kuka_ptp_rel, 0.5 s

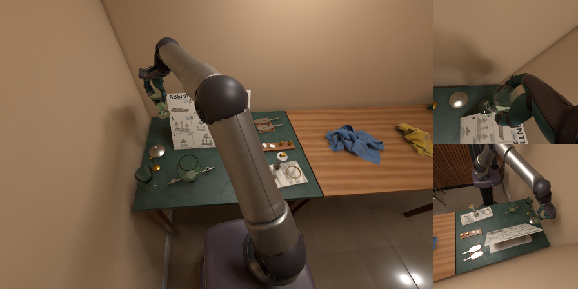R joints -28 45 -6 52 26 51 -37, 661 352 326, 0 -1 -100, 62 78 -1, 60, tips 15 10 124, 24 85 125, 6 85 125, -10 43 56, -22 42 51. Torso joints 778. Base. Camera 18 150 795, 60 -5 -79, -8 -100 0

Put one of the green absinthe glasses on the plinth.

PTP_REL {A1 13.46, A2 -13.07, A3 8.33, A4 22.56, A5 7.10, A6 0.85, A7 -26.61}
GRIP(45.0)
